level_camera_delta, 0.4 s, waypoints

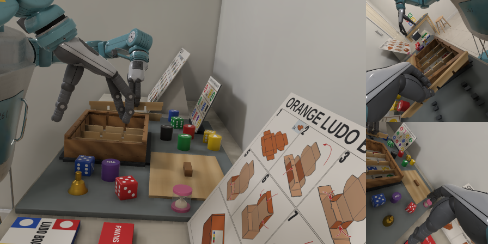R -147 162 584, 0 100 0, 91 0 41, 96, tips 15 -12 123, 21 106 124, 4 106 125. L -140 244 1082, 0 100 0, -18 0 98, 1, tips 16 -40 124, 20 -56 125, 4 -55 125. Base. Camera 347, 3 26 96, 99 -10 0

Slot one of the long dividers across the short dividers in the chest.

R500500500 L499467446502443498499t502486495i500510496m501505497 B500500500
